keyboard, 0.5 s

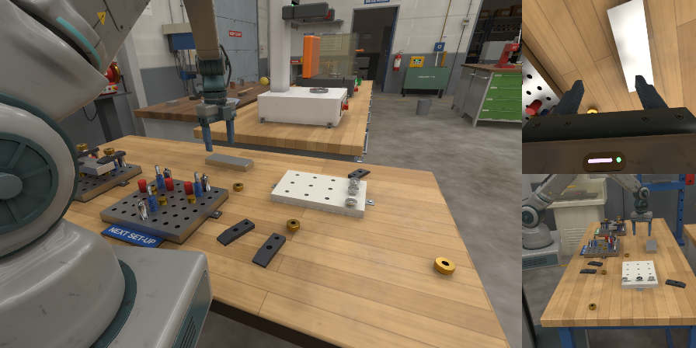R -130 246 724, 0 100 0, 65 0 76, 76. Base. Camera 342, -1 44 90, 100 3 0

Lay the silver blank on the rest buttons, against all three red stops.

> d18 f41 w38 q10
